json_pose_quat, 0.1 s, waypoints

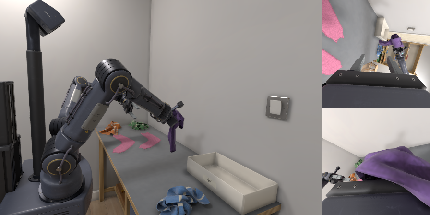R 601 -21 1019, 62 70 -35, 37 -66 -66, 4. L 502 300 1005, 24 -88 -42, 11 -40 91, 66. Base. Camera 94 -906 1231, 44 89 -14, 90 -44 4
{"right": {"position": [0.601, -0.021, 1.019], "rotation": [0.414, -0.821, -0.027, -0.392], "gripper": 0.004}, "left": {"position": [0.502, 0.300, 1.005], "rotation": [0.534, 0.835, 0.113, 0.071], "gripper": 0.066}, "base": [0.000, 0.000, 0.000]}

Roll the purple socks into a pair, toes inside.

{"right": {"position": [0.599, -0.021, 1.013], "rotation": [0.378, -0.825, -0.090, -0.410], "gripper": 0.000}, "base": [0.000, 0.000, -0.001]}
